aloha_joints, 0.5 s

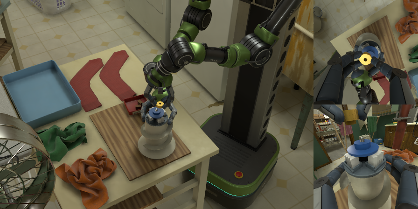R joints 0 1 76 88 -64 -5, 623 -67 158, 90 41 -17, 41 -91 0, 84, tips 0 -52 145, 12 49 146, -12 50 146. L joints -25 28 87 16 -78 149, 624 -50 256, 6 6 -100, 57 -82 -1, 16, tips 0 18 144, 12 -16 146, -12 -13 146. Torso joints 745. Base. Camera 1493 619 1309, -56 -44 -70, -62 79 0
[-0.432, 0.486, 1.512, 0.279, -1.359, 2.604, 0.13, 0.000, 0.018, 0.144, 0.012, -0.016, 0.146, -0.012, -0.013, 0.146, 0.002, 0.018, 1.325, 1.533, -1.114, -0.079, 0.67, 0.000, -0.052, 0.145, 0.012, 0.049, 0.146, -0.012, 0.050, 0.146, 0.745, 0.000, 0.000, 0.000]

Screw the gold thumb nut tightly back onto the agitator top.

[-0.440, 0.509, 1.444, 0.257, -1.307, 2.757, 0.01, 0.000, 0.001, 0.136, 0.012, 0.001, 0.140, -0.012, 0.000, 0.140, 0.002, 0.018, 1.319, 1.532, -1.113, -0.086, 0.53, 0.000, -0.025, 0.143, 0.012, 0.027, 0.145, -0.012, 0.028, 0.145, 0.745, 0.000, 0.000, 0.000]
